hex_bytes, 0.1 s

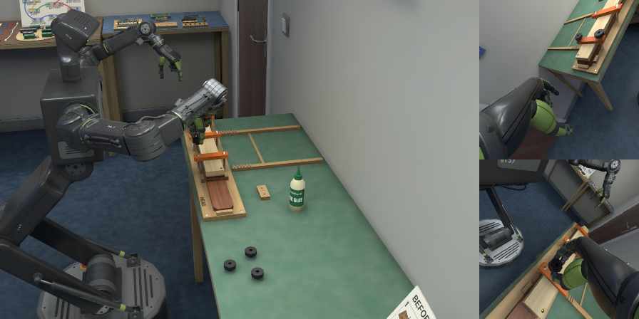R -135 764 1521, 1 100 0, -44 1 90, 22, tips 16 29 124, 23 69 125, 6 65 124, -10 43 56, -22 42 51. L -294 765 2107, 1 100 0, -93 0 37, 49, tips 15 -3 125, 15 -90 126, 6 -44 74, -10 -40 66, -21 -39 60. Base. Camera 916, 0 48 87, 100 0 0

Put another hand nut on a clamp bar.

80180D8357FB7F57DFED77FE7D281380781A80C80081A80D8008008008008008008008008008008008007E3800800800800800800800800800800800800800800800800800800
